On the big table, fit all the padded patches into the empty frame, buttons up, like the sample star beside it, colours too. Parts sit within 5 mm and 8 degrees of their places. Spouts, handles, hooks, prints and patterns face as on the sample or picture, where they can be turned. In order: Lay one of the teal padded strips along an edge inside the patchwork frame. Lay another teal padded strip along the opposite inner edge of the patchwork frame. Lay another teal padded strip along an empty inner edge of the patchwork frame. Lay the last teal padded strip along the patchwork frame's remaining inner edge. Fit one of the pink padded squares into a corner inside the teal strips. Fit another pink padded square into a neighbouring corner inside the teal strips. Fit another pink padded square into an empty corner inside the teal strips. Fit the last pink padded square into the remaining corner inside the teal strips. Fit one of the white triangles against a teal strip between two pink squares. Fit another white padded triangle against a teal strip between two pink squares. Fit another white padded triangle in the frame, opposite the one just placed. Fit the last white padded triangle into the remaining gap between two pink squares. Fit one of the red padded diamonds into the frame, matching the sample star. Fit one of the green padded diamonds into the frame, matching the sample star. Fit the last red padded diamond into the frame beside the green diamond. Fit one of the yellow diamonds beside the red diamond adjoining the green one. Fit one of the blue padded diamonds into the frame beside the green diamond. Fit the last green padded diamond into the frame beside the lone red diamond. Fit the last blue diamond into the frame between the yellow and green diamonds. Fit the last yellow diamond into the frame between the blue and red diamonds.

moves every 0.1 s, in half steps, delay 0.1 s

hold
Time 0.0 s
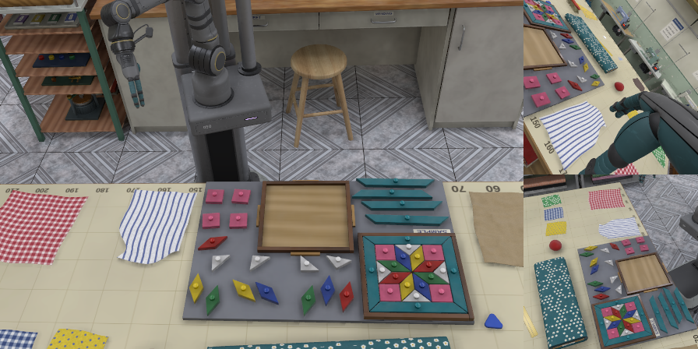C545 R398734566500600500521500402081t513490603i520589604m505590605e432703655

hold
Ri501500500
Rm501500500
Ri502500500m502500500
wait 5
B502502498
B509508494
R501500498 B518516487
B528524481
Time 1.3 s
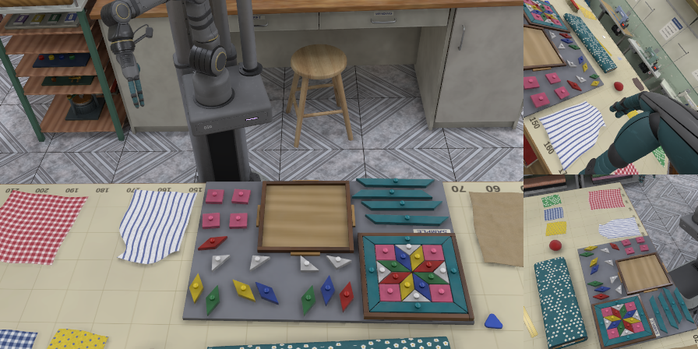C545 R398734566500600500520500402081t513490603i520589604m505590605e433703654

B536531475
B543537471
B548541467
B551543464
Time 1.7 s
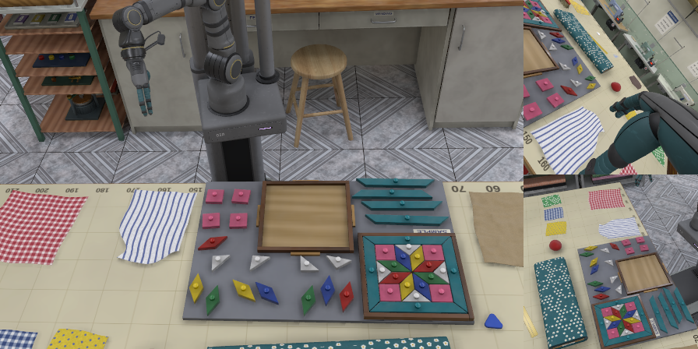C545 R407734556500600500513500401081t513490603i520589604m505590605e446703643

B553544463
R499500497 B553544464
B551543465
B546539468
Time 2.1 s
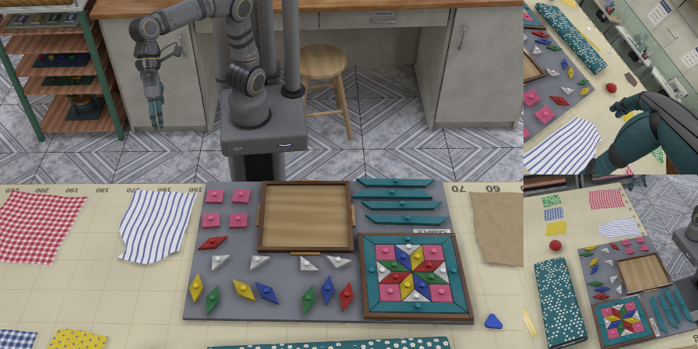C545 R417734541500600500503500400081t513490603i520589604m505590605e465703624

B540535472
B533528477
B525522482
B516513489
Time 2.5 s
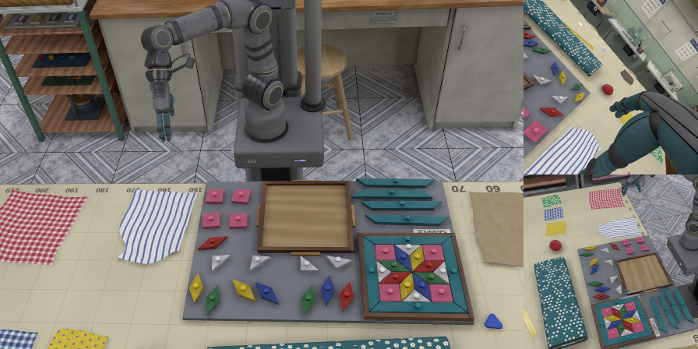C545 R424734529500600500495500400081t513490603i520589604m505590605e479703607

hold
hold
hold
hold
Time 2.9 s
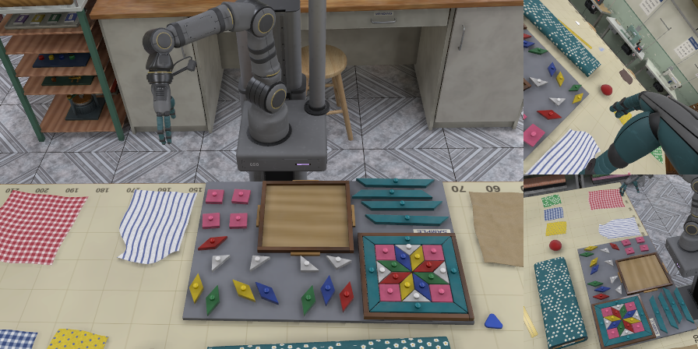C545 R424734528500600500494500400081t513490603i520589604m505590605e481703603

hold
hold
hold
R541518502500486500500t500503501i500494501m500497500
R583536508500472500500t500508501i500489501m500491500
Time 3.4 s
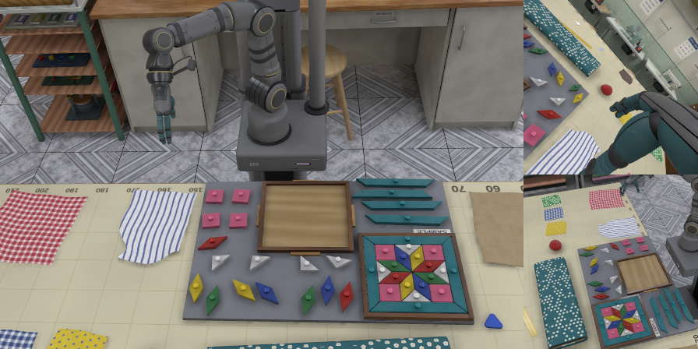C545 R424734528500600500494500400081t513490603i520589604m505590605e481703603

R619550512500460500500t500511501i500486501m500488500
R629554515500458500500t500512500i500488500m500488500
R629554515501458498500t500511500i500489500m500488500
R629554515501458498500t500511500i500489500m500488500
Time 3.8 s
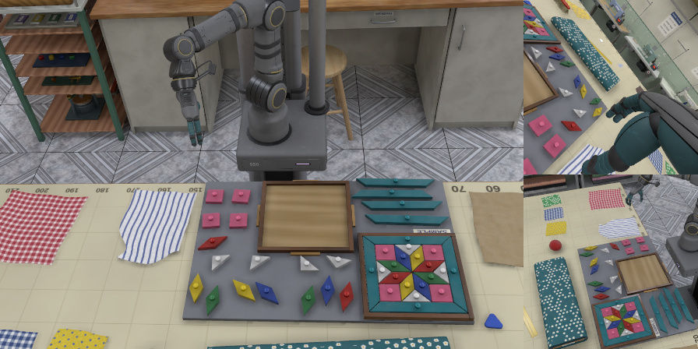C545 R443742530500600499515500401061t513502605i520573606m505577605e488703611

R629554515501456498500t500513500i500489500m500488500
R627556514500456500500t500512500i500488500m500488500
R627556514500456500500t500511500i500489500m500488500
R627556514501458498500t500510500i500494500m500495500
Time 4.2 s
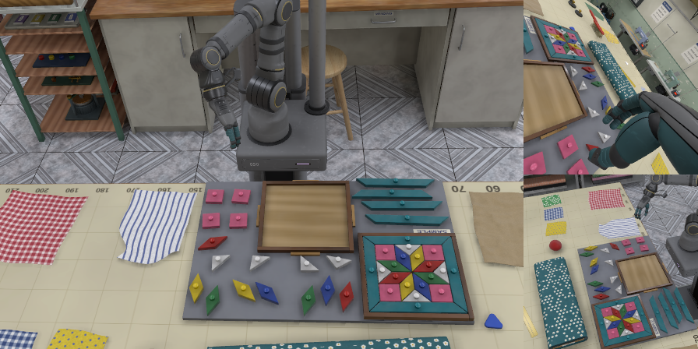C545 R465751532500600499539500408034t513515605i520560606m505563605e494705620

R627554514501458498500t500503500i500496500m500495500e511512532
R627554514503458499500t500504500m500496500e506510525
R627554514500456500500t500502499i500498499m500498499e499506520
R627554514501456498500t501509498i500495499m500496499e491502513
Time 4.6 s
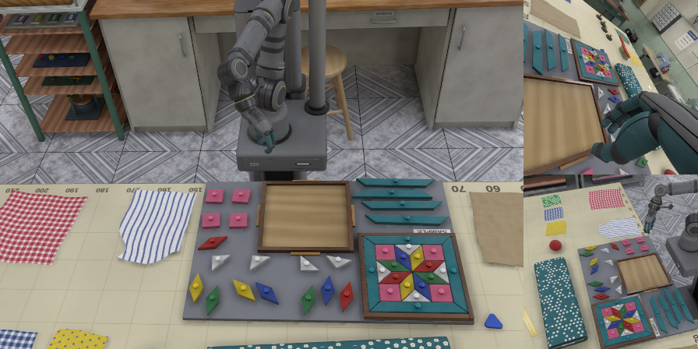C545 R487761535499600500561500420022t513521605i520555606m505556605e496707626

R627554514501456498500t500501500i500499500m500499500
R627554514501458498500t500506499i500498499m500497499
R627554514500458500500t499498501i500503501m500500501
R627554514500458500500i500502500
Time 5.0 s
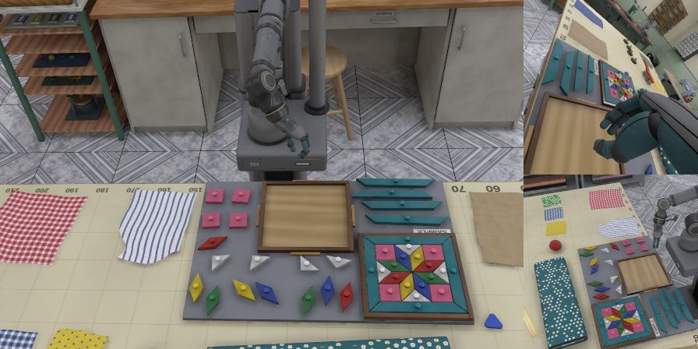C545 R508770537499600500579500438014t513526604i520552605m505554605e494707627

R627554514501458498500m500501501
R628554512499458497500i500501500
R628554512499456497500
R628554512499456497500
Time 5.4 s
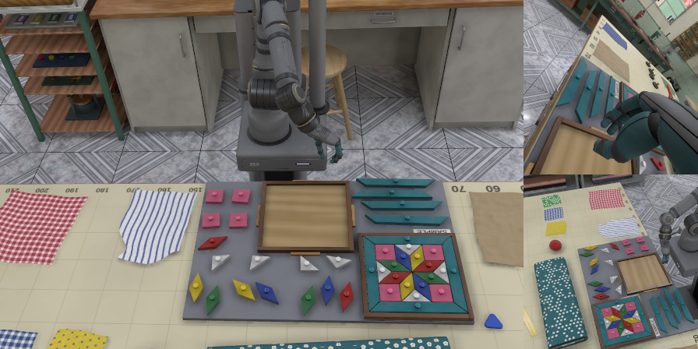C545 R530779540499600500591501459017t512524605i520554605m505554606e490705621

R628554512501458498500
R630554513501458498500
R630554513501458498500
R630554513499456497500
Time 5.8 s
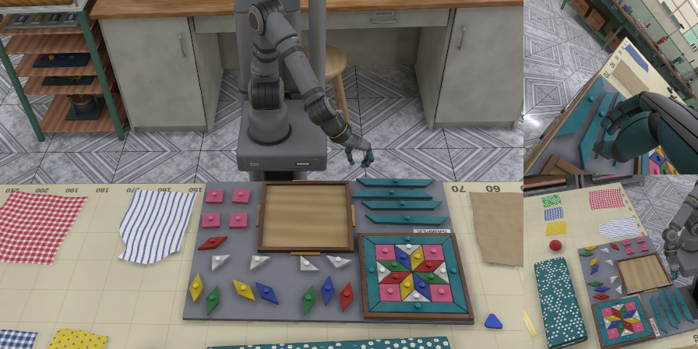C545 R552789542499600500599501484018t512524605i520555605m505554606e489703604

R628554512499458497500
R623554512499460497500
R592550508499472497500
R557544501
